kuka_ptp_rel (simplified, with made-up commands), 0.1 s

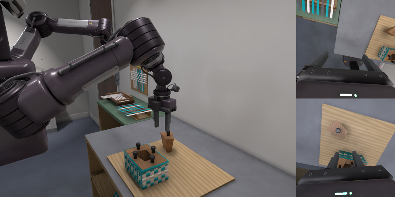R joints 120 21 -123 83 -72 30 -42, 554 -133 165, -1 0 -100, 19 -98 0, 44. L joints 145 26 -138 86 -78 48 134, 525 232 304, 0 0 -100, 0 -100 0, 110. Torso joints 671. Base. Camera 41 -721 508, 58 77 -28, 79 -61 -2

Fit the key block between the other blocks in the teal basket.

R: PTP_REL {A1 -1.50, A2 -4.05, A3 -1.08, A4 -6.60, A5 -0.20, A6 1.95, A7 -1.76}
